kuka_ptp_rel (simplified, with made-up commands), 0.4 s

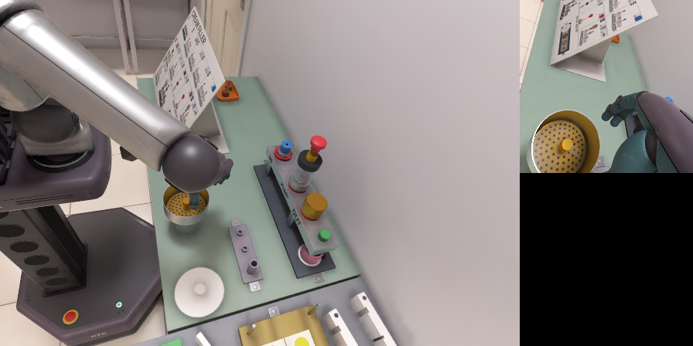R joints 92 23 49 101 19 75 -113, 349 -219 967, 1 0 -100, 47 88 0, 69, tips 15 5 124, 24 89 125, 6 89 126, -10 40 66, -21 39 60. Torso joints 586. Base. Camera 258 -582 1476, 34 56 -75, 93 -31 19

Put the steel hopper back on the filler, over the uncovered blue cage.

PTP_REL {A1 1.67, A2 -0.69, A3 0.88, A4 1.52, A5 -2.10, A6 3.41, A7 -6.77}
GRIP(69.6)
